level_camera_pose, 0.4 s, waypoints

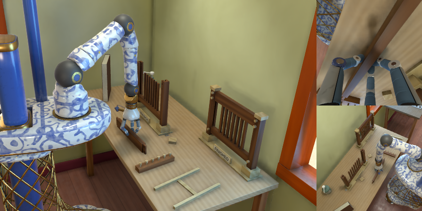R -108 901 1515, 0 100 0, 85 0 52, 12, tips 0 -21 146, 6 9 142, -6 9 142. Base. Camera 1635, 2 44 90, 100 -4 0
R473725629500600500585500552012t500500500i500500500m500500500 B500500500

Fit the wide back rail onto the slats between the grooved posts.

R473722629500600501586499551000t500522488i486487488m514487488
